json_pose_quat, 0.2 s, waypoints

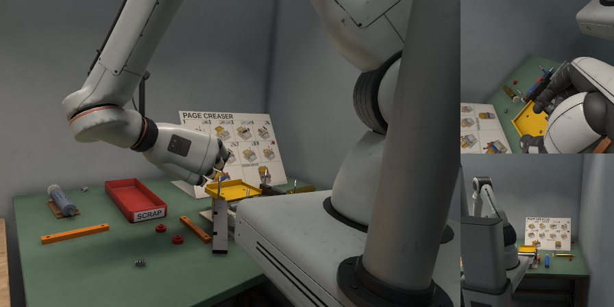R 447 130 183, 75 -54 -38, -63 -77 -15, 24, tips 21 34 177, 22 98 178, 9 62 106, -14 57 94, -30 56 85. Base. Camera -191 395 335, 87 -45 -20, -44 -89 8
{"arm": {"position": [0.447, 0.130, 0.183], "rotation": [0.126, 0.769, -0.318, 0.540], "gripper": 0.024, "thumb": [0.021, 0.034, 0.177], "index": [0.022, 0.098, 0.178], "middle": [0.009, 0.062, 0.106], "ring": [-0.014, 0.057, 0.094], "little": [-0.030, 0.056, 0.085]}, "base": [0.000, 0.000, 0.000]}

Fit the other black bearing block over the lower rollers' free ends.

{"arm": {"position": [0.409, 0.133, 0.152], "rotation": [0.109, 0.807, -0.263, 0.518], "index": [0.021, 0.099, 0.178], "ring": [-0.014, 0.058, 0.094], "little": [-0.029, 0.055, 0.085]}}
